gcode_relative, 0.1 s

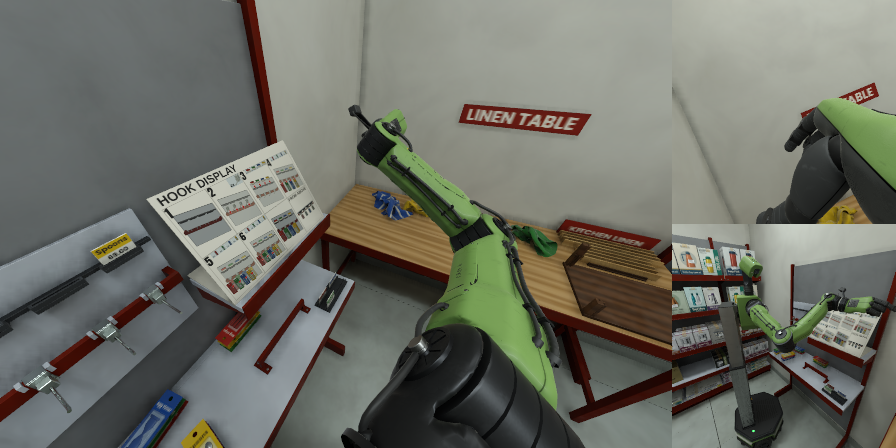R 517 -627 652, 80 -46 -39, -31 -87 39, 48, tips 15 4 124, 15 90 125, 6 44 74, -10 40 66. Base. Head -44 38. Camera 111 -61 832, 56 -55 -62, -70 -71 0

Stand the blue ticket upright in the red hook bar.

G91 G1 X1.7 Y-0.8 Z-4.2 A0.4 B0.4 C0.6 S48.6
